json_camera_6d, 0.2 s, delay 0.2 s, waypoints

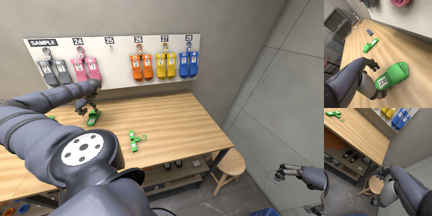R 399 253 326, 0 77 64, -21 -63 75, 62, tips 15 8 124, 23 85 125, 6 85 125, -10 40 66, -21 39 60. L -463 30 694, 0 76 65, 99 -9 10, 65, tips 15 -7 124, 24 -87 125, 6 -87 125, -10 -40 66, -22 -39 59. Base. Head 48 40. Camera 536, 0 -77 -64
{"right": {"position": [0.399, 0.253, 0.326], "rotation": [-0.978, 0.132, -0.162, -0.209, -0.630, 0.748], "gripper": 0.062, "thumb": [0.015, 0.008, 0.124], "index": [0.023, 0.085, 0.125], "middle": [0.006, 0.085, 0.125], "ring": [-0.010, 0.040, 0.066], "little": [-0.021, 0.039, 0.060]}, "left": {"position": [-0.463, 0.030, 0.694], "rotation": [-0.134, -0.642, 0.755, 0.991, -0.089, 0.100], "gripper": 0.065, "thumb": [0.015, -0.007, 0.124], "index": [0.024, -0.087, 0.125], "middle": [0.006, -0.087, 0.125], "ring": [-0.010, -0.040, 0.066], "little": [-0.022, -0.039, 0.059]}, "base": [0.000, 0.000, 0.000], "head": [0.838, 0.697]}

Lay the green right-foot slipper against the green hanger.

{"right": {"position": [0.398, 0.253, 0.326], "rotation": [-0.978, 0.132, -0.162, -0.209, -0.630, 0.748], "gripper": 0.063, "thumb": [0.015, 0.008, 0.124], "index": [0.023, 0.085, 0.125], "middle": [0.006, 0.085, 0.125], "ring": [-0.010, 0.040, 0.066], "little": [-0.021, 0.039, 0.059]}, "left": {"position": [-0.469, 0.033, 0.694], "rotation": [-0.137, -0.641, 0.755, 0.991, -0.086, 0.106], "gripper": 0.065, "thumb": [0.015, -0.007, 0.124], "index": [0.024, -0.087, 0.125], "middle": [0.006, -0.086, 0.125], "ring": [-0.010, -0.040, 0.066], "little": [-0.021, -0.039, 0.059]}, "base": [0.000, 0.000, 0.001], "head": [0.836, 0.697]}
